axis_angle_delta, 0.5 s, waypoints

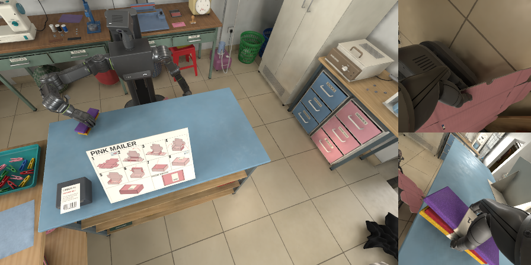R 492 -327 854, -1 0 -100, 42 91 0, 51, tips 13 4 104, 18 68 106, 4 68 105, -10 68 102, -23 70 92. L 79 336 241, 82 -33 -46, 57 43 70, 0, tips 13 -32 104, 18 -41 105, 5 -41 105, -11 -39 102, -22 -38 92. Base. Camera 1281 26 1777, -49 22 -84, 32 95 6

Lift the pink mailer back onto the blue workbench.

right position: 0.0 0.0 0.0; gripper: 3.6; thumb: 0.0 1.8 -0.1; index: 0.0 -1.0 -0.1; middle: 0.0 -0.4 0.0; ring: 0.0 -0.3 0.0
left position: 0.0 0.0 0.0; rotation: -0.93 0.05 0.37 0.2; thumb: 0.3 -3.6 -2.2; index: -0.2 2.3 -1.3; middle: -0.1 0.7 -0.4; ring: 0.3 0.9 -0.5; little: 0.0 0.0 0.0
base: -1.2 1.6 -0.1
